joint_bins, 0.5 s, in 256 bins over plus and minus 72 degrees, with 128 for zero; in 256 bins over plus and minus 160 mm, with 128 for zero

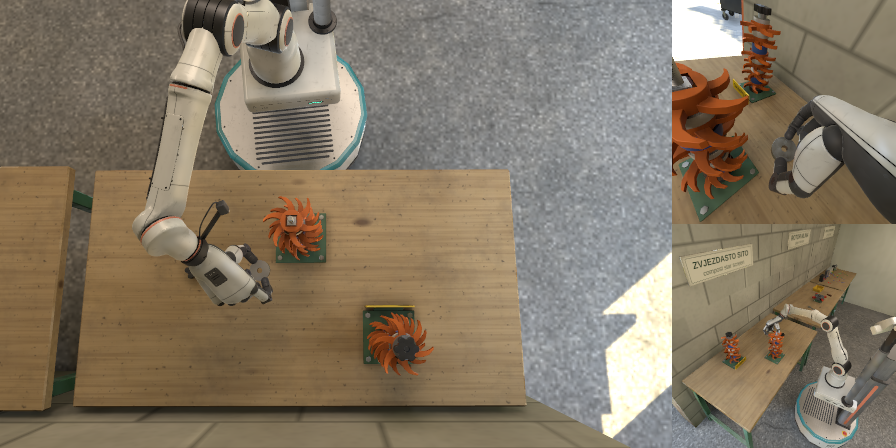R joints 22 28 77 21 76 -75, 707 -75 138, -13 30 -94, 92 39 -1, 24, tips 23 35 155, 24 96 156, 9 64 89, -14 61 79, -31 60 72. Torso joints 311. Base. Camera 800 103 1214, -17 2 -98, 11 99 0

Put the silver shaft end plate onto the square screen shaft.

128 105 134 118 120 172 15 128 128 128 128 128 128 128 128 128 128 128 128 128 128 128 128 128 128 128
